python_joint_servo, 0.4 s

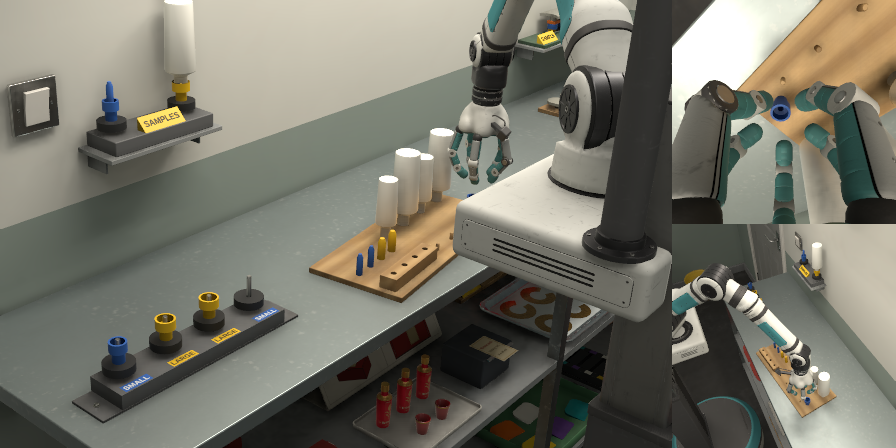R joints 42 46 95 0 39 -42, 483 -380 110, 0 0 -100, 100 0 0, 43, tips 0 -30 146, 28 -9 147, 17 24 146, -17 24 147, -28 -9 146. Torso joints 820. Base. Camera -490 1265 865, 57 -70 -42, -76 -64 4
arm.servo_j([0.733, 0.810, 1.651, 0.002, 0.682, -0.738])
arm.gripper.move(0.043)
arm.move_thumb(0.000, -0.030, 0.146)
arm.move_index(0.028, -0.009, 0.147)
arm.move_middle(0.017, 0.024, 0.146)
arm.move_ring(-0.017, 0.024, 0.147)
arm.move_little(-0.028, -0.009, 0.146)
torso.move(0.820)
base.move(0.000, 0.000, 0.000)

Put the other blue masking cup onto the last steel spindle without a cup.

arm.servo_j([0.741, 0.933, 1.523, 0.000, 0.679, -0.743])
arm.move_index(0.028, -0.010, 0.147)
arm.move_middle(0.017, 0.023, 0.146)
arm.move_ring(-0.017, 0.024, 0.146)
arm.move_little(-0.028, -0.010, 0.146)
